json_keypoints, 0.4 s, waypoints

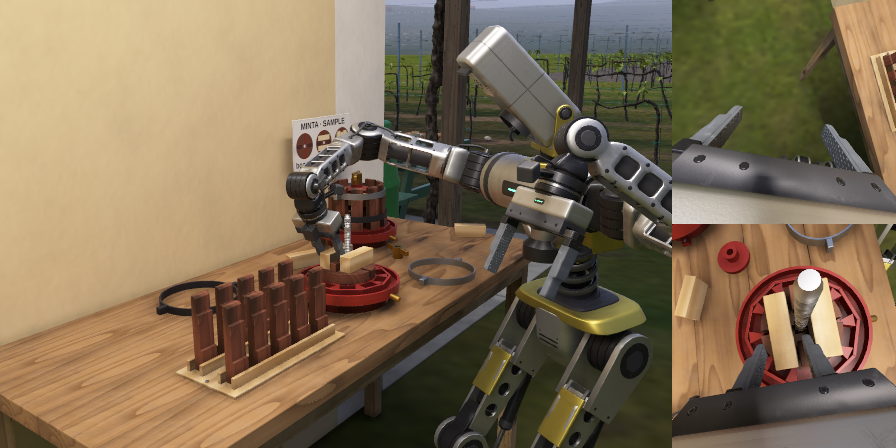R 412 -314 124, -43 -25 -87, -51 86 0, 50. L 428 379 285, 44 0 -90, 0 -100 0, 110. Base. Camera 1029 1068 598, -40 -88 -26, -91 42 -1
{"right": {"points": [463.7, -284.2, 228.0, 429.9, -344.5, 123.8, 394.0, -284.3, 124.2]}, "left": {"points": [375.4, 379.4, 392.8, 428.6, 314.3, 285.3, 428.3, 444.3, 285.0]}, "base": [0.0, 0.0, 0.000]}

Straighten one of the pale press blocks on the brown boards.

{"right": {"points": [463.9, -284.4, 228.3, 417.1, -323.0, 124.2, 407.0, -305.8, 124.3]}}
